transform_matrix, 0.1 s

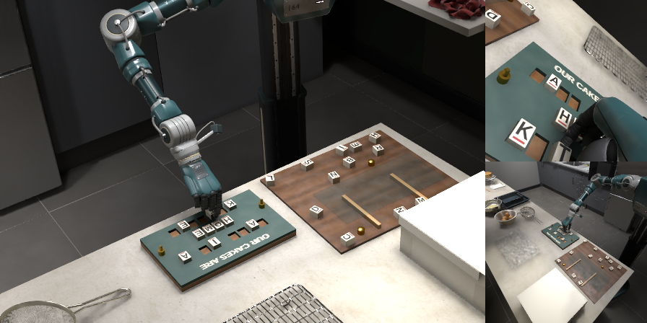R 448 -386 41, 0 1 -100, 96 27 1, 13, tips 15 26 124, 15 64 125, 7 45 63, -10 42 56, -22 41 51. Base. Camera 1990 -693 1268, -80 21 -57, 30 95 -7
matrix: -0.273 0.962 0.004 0.448 0.962 0.273 0.006 -0.386 0.004 0.006 -1.000 0.041; gripper: 0.013; thumb: 0.015 0.026 0.124; index: 0.015 0.064 0.125; middle: 0.007 0.045 0.063; ring: -0.010 0.042 0.056; little: -0.022 0.041 0.051
base: 0.000 0.000 0.000

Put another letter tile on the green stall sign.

matrix: -0.273 0.962 0.004 0.448 0.962 0.273 0.005 -0.387 0.004 0.006 -1.000 0.036; gripper: 0.000; thumb: 0.016 0.040 0.121; index: 0.017 0.051 0.121; ring: -0.011 0.042 0.056; little: -0.021 0.041 0.052
